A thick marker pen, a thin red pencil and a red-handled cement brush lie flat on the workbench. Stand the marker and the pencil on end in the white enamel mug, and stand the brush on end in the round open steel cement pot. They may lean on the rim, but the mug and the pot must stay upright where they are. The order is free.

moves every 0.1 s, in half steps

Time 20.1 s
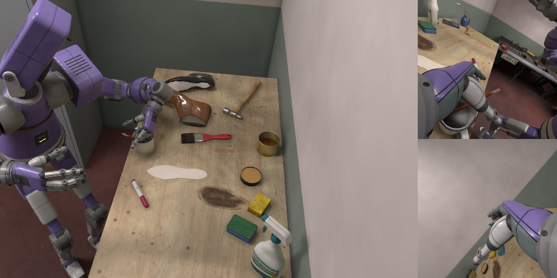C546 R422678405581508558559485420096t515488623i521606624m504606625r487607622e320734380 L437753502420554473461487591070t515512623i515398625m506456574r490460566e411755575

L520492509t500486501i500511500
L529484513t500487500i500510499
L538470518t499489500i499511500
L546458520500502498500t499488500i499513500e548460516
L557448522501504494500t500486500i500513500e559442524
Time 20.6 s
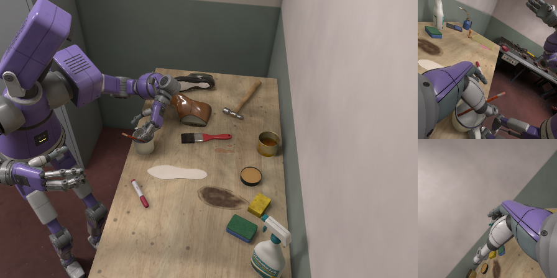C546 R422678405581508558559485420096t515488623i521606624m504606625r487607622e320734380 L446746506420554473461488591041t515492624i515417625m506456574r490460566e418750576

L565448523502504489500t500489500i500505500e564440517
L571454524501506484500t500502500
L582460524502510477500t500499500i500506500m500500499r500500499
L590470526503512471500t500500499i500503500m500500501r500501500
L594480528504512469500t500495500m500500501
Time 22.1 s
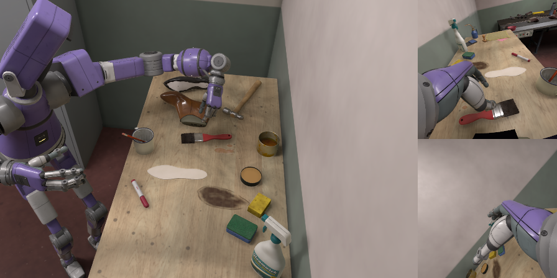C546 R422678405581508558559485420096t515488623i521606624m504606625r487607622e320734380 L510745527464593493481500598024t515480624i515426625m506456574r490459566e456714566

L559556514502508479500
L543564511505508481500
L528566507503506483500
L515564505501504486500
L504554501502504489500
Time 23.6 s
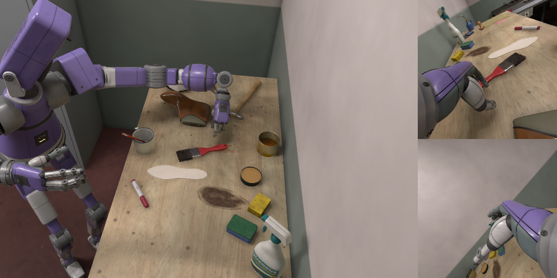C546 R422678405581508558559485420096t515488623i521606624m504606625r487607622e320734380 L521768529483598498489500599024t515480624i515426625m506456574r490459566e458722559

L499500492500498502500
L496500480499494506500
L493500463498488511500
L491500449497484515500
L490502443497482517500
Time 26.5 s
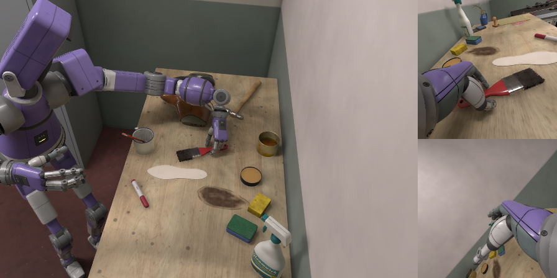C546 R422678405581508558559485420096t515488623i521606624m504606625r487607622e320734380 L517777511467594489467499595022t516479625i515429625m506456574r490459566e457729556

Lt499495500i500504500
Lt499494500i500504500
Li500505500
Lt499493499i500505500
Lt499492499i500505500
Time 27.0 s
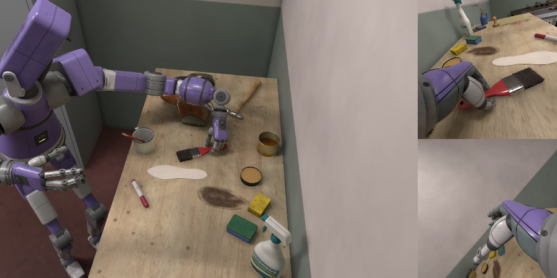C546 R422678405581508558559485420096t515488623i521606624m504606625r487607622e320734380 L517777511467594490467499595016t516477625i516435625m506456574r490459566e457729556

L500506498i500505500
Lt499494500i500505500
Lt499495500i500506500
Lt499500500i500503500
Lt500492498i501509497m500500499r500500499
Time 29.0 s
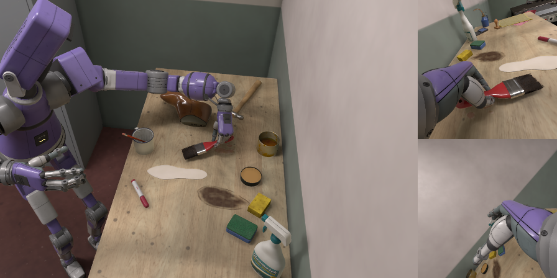C546 R422678405581508558559485420096t515488623i521606624m504606625r487607622e320734380 L524765509475597494469498595008t516470624i516440626m507455563r490457555e460725553

L549424489514508475500t502485496i502514495
L548422487515508473500t502483495i503516494
L548424487517508470500t502481494i503519493
L548424487519510468500t502479493i503520492
L548424487518510466500t502478493i503521492
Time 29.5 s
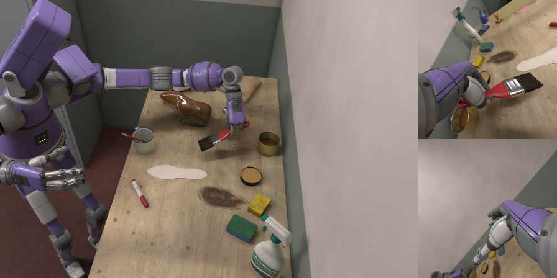C546 R422678405581508558559485420096t515488623i521606624m504606625r487607622e320734380 L537746507499600508475491596007t516470624i516440625m507455563r490457555e466714544

L547426487516510467500
L548428487518510466500
L549434489519510468500
L547446487519510468500
L545460488516510467500
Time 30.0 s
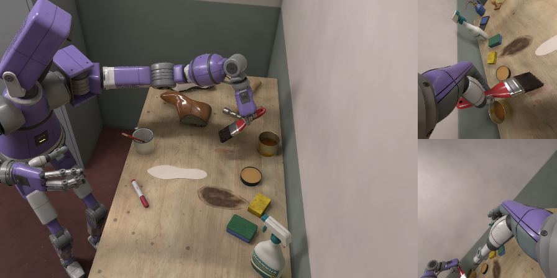C546 R422678405581508558559485420096t515488623i521606624m504606625r487607622e320734380 L552727504532592524480481596007t516469624i515440626m507455563r490457555e470704535

L545474490516510467500
L545486490519510468500
L545496490519508468500
L545504490516508467500
L543508490516510467500
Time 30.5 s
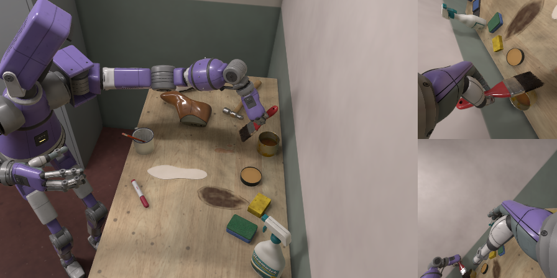C546 R422678405581508558559485420096t515488623i521606624m504606625r487607622e320734380 L565724502560573534481471594007t516469624i515440626m507455563r490457555e470704532

L545506490519510468500
L545506490519510468500
L543506490517510469500t502481493i503520492
L541508493515510469500t503479492i504522491
L535506494513508473500
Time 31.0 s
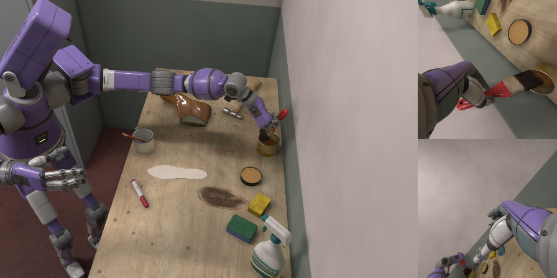C546 R422678405581508558559485420096t515488623i521606624m504606625r487607622e320734380 L578725500580548537480463591007t517469624i515440626m507455563r490457555e470708530

L530504495513506479500t502481494i504520493
L519502494508504486500t501484495i503518494
L512502498504502491500t500490497i501512496
Lt500491498i500511496
Lt500490497i502512496
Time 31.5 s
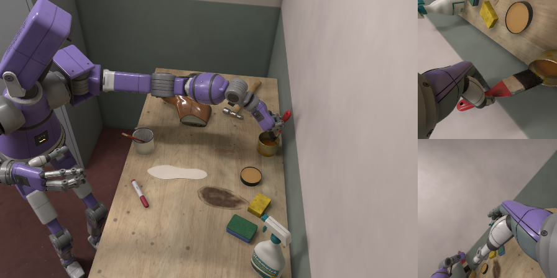C546 R422678405581508558559485420096t515488623i521606624m504606625r487607622e320734380 L582725499585538537479460589008t517470624i515440626m507455563r490457555e470709527

Lt500487496i502514495
Lt500484495i502515494
L500500500t501481494i503518493
L500504500504502497500t501479493i504520492
L498510500506502497500t501478493i504521492
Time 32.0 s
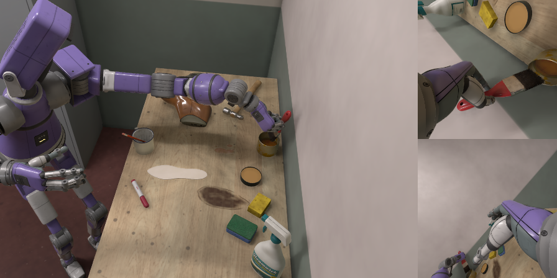C546 R422678405581508558559485420096t515488623i521606624m504606625r487607622e320734380 L582726499585537537479459589007t517470624i516440625m507455563r490457555e470709528

L497522505508502497500
L497534509508502497500
L498546511
L496552511502502500500
L496548513
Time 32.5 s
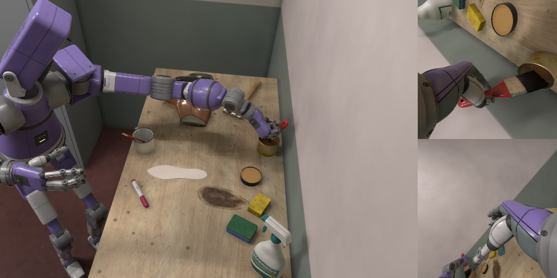C546 R422678405581508558559485420096t515488623i521606624m504606625r487607622e320734380 L581735501587533537480455587007t516469624i518439626m507455563r490457555e469715532

L496542513e495512517
L497534509t501486496i500516494
L499526506t502484495i501519493
L499516504t502486496i501516494
L498508502t501491498i501511497
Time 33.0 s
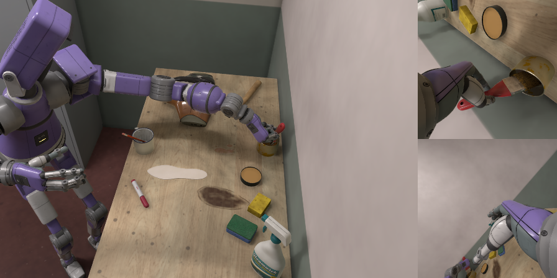C546 R422678405581508558559485420096t515488623i521606624m504606625r487607622e320734380 L580744503587533537480455587007t517469624i516439626m507455563r490457555e468718534

hold
hold
L500500500t500490497
hold
Lt500492498i501508498
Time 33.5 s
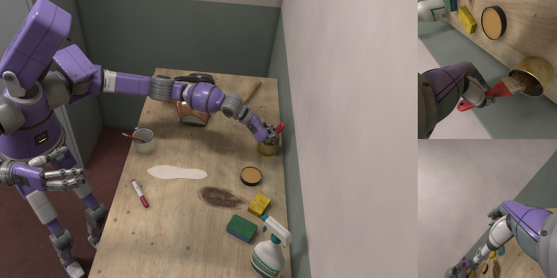C546 R422678405581508558559485420096t515488623i521606624m504606625r487607622e320734380 L580744504587533537480455587008t517470624i515439626m507455562r490457555e468718535

Lt500498499i500503499
Lt500501500i500499500
Lt500502500
Lt500502500i500498500
Lt500502500i500498500
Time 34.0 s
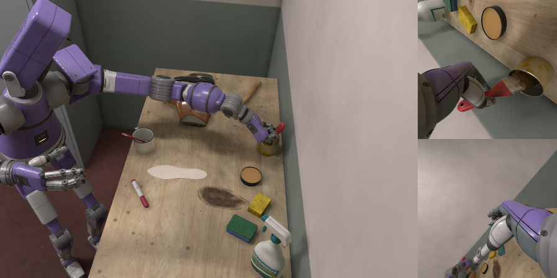C546 R422678405581508558559485420096t515488623i521606624m504606625r487607622e320734380 L580744503587533537480455587011t517472625i515437626m507455562r490457555e468718534

Lt500505500i500493499m500500502r500501502
Lt499509500i500489499r500501505
Lt499514500i500486500m500501507r500501505
Lt499515500i500485500m500500506r500501505
Lt499509500m500500506r500501505
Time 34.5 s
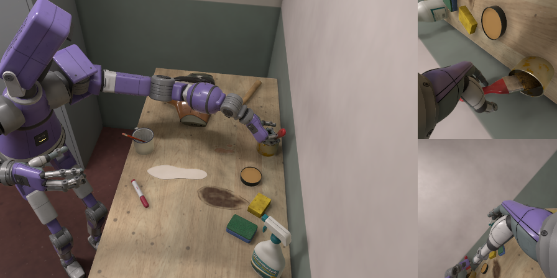C546 R422678405581508558559485420096t515488623i521606624m504606625r487607622e320734380 L580744503587533537480455587036t516489625i515419626m507456569r490459562e468718534

Lm500501505r500501505
Li500499500
Lr500501502
Lm500500501
hold
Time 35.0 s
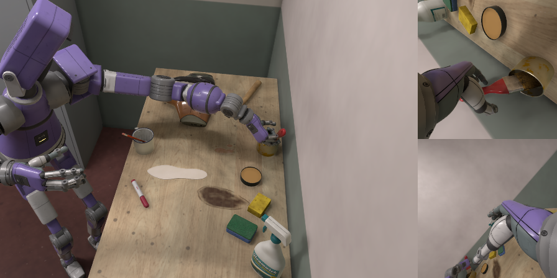C546 R422678405581508558559485420096t515488623i521606624m504606625r487607622e320734380 L580744503587533537480455587039t515490625i515417626m507457574r490460566e468718534

hold
hold
hold
hold
hold
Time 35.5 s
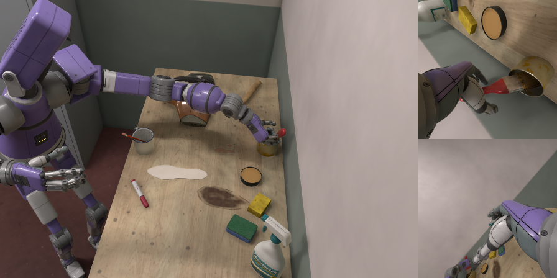C546 R422678405581508558559485420096t515488623i521606624m504606625r487607622e320734380 L580744503587533537480455587039t515490625i515417626m507457574r490460566e468718534

hold
Rm500499500
Ri498500500m500485500r500492501
Ri496500500m500453485r500462496
Ri495500500m501445465r502437471
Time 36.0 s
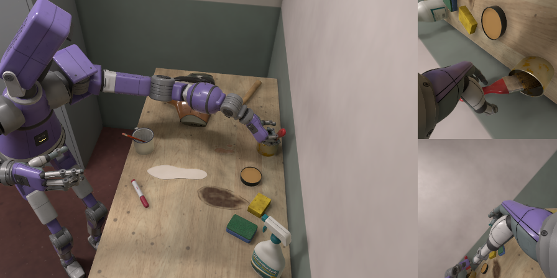C546 R422678405581508558559485420086t515488623i518605624m504572618r487580621e320734380 L580744503587533537480455587039t515490625i515417626m507457574r490460566e468718534

Rm502459453r502447450
Ri498500500m502483465r503474454
Rr501496473
Rm501499495r500500491
Rr500501496
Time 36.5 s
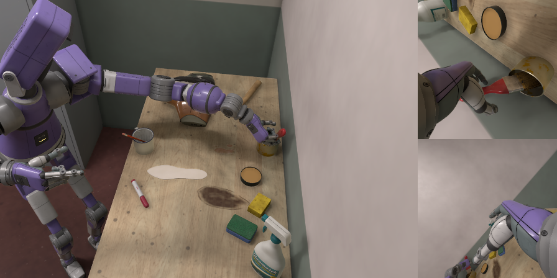C546 R422678405581508558559485420072t515488623i515605624m506544575r490540568e320734380 L580744503587533537480455587039t515490625i515417626m507457574r490460566e468718534

R500502502498500500500t500505501i500495501m500500499r500500498 L496500499
R503504504496498501500t500511501i500489501 L489498498
R503508508491496504500t500512501i500488501 L481492495
R506512511487494504500t500513500i500487500 L470484491
R509516515481490508500t500512500i500487500 L460470491
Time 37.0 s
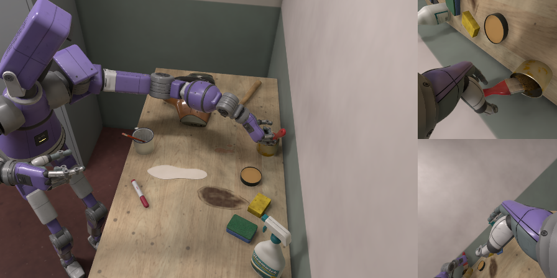C546 R423681407579514560562481424048t515503624i516589625m506544574r490540566e319733379 L575742502587533537480455587039t515490625i515417626m507457574r490460566e467719539

R512522520473488509500t500513500i500487500 L453452490
R513524524469486510500t500513500i500487500 L457440489
R515528526468484512500t500512500i500490500 L466438492
R515528526468484512500i500495500 L477448494
R515528526468484512500t500502500i500497500 L487462496
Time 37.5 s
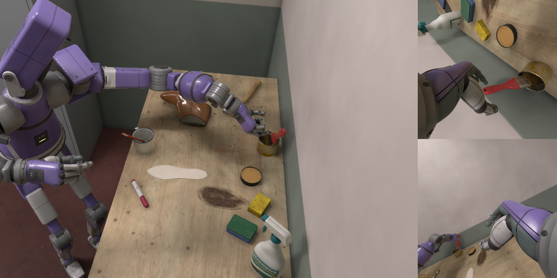C546 R426688413569537563573469439024t515520624i516573625m506544574r490540566e321727377 L566728500587533537480455587039t515490625i515417626m507457574r490460566e465715547

R515528526467486510500t500502500 L494478499
R515528528467486510500t500505499i500493499m500500499
R515528528468484512500t500501500i500499500m499500500 L500498500
R515528528468484512500t500506499i500495499m500500499
R515528528468484512500t500499501i500503501m500500501
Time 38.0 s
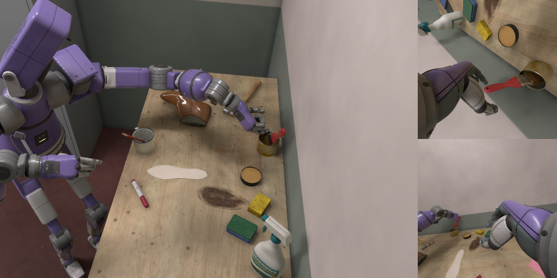C546 R430697421554563555584461463017t515524624i516569625m506544573r490540566e329723375 L565725500587533537480455587039t515490625i515417626m507457574r490460566e465714547

R516530530468484512500
R516528530468486512500
R516528530467486510500t500499500i499501500
R516528530467484510500
R516530530468484512500
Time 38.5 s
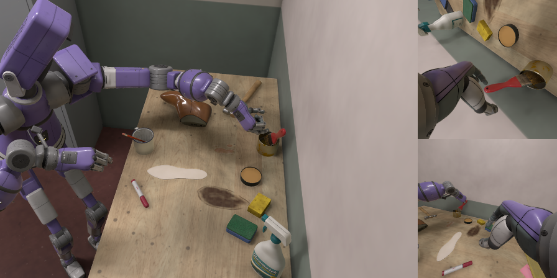C546 R433706428539583540592462488021t515522625i515572626m506544574r490540566e340718375 L565725500587533537480455587039t515490625i515417626m507457574r490460566e465714547

R516532532468486512500
R516534534467486510500
R515540538467484508500
R516548544467484508500
R518558552467484506500
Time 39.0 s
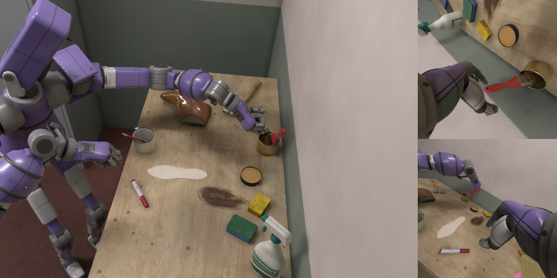C546 R437717437527595517595471511021t515522625i515572626m506544574r490540566e353714377 L565725500587533537480455587039t515490625i515417626m507457574r490460566e465714547

R516566556466484504500
R517574560466484504500
R517576562466484504500
R517578562468484504500
R518578564468484502500
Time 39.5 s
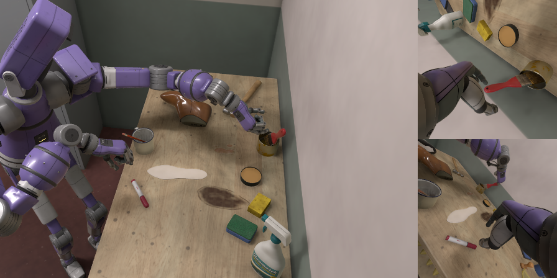C546 R442738452523597491592481533021t515522625i515572626m506544574r490540566e369716385 L565725500587533537480455587039t515490625i515417626m507457574r490460566e465714547

R517580558468484502500
R515582548468486504500
R512580534472488505500
R508580523476488504500
R506574513480490504500e514528524
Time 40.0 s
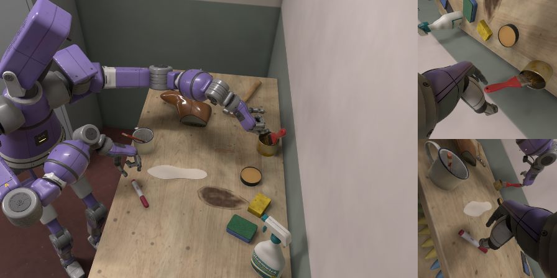C546 R445759462523592468588495547021t515522625i515572626m506544574r490540566e381721396 L565725500587533537480455587039t515490625i515417626m507457574r490460566e465714547

R505564503484492503500
R504548499488496502500
R502530498492498501500
R500516498
R502506500
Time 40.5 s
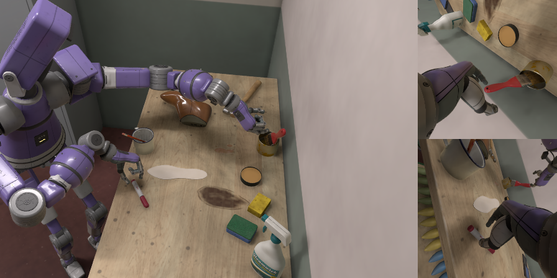C546 R446768461522590462587500550021t515522625i515572626m506544574r490540566e382725399 L565725500587533537480455587039t515490625i515417626m507457574r490460566e465714547

hold
R500500500
hold
R500502500
R500508500
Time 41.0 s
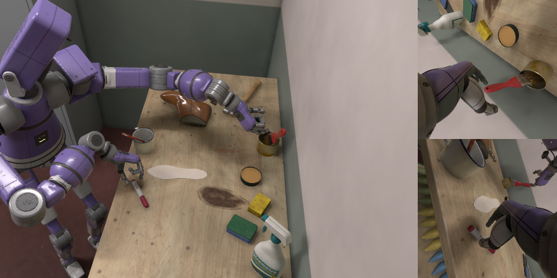C546 R446768461522590462587500550021t515522625i515572626m506544574r490540566e382725399 L565725500587533537480455587039t515490625i515417626m507457574r490460566e465714547

R500518500500498502500
R500526500
R500530500
R498530500
R500524500
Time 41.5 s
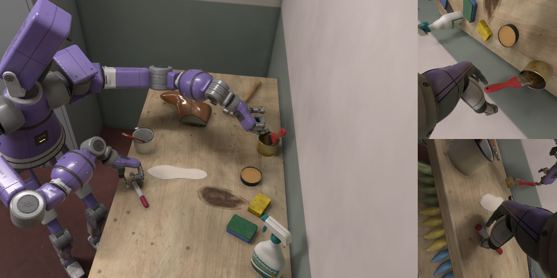C546 R446775461522590462586500551021t515522625i515572626m506544574r490540566e381728399 L565725500587533537480455587039t515490625i515417626m507457574r490460566e465714547

R500516500
R500510500
hold
hold
hold
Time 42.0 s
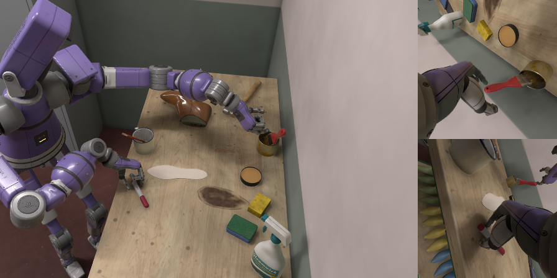C546 R446777461522590462586500551021t515522625i515572626m506544574r490540566e381729399 L565725500587533537480455587039t515490625i515417626m507457574r490460566e465714547

Rt500506500i500494500
hold
Ri500493500
Rt501505500i501493500
Rt501505500i501492500
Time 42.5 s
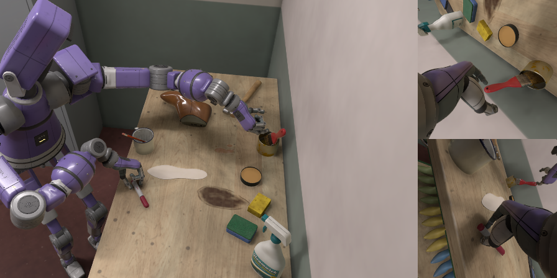C546 R446777461522590462586500551011t515529625i515566626m506544574r490540566e381729399 L565725500587533537480455587039t515490625i515417626m507457574r490460566e465714547

Rt500505500i501492500
Rt500505500i501491499
Rt500505500i501490499
Rt500501500i501493499
Rt501506498i502490497m500500499
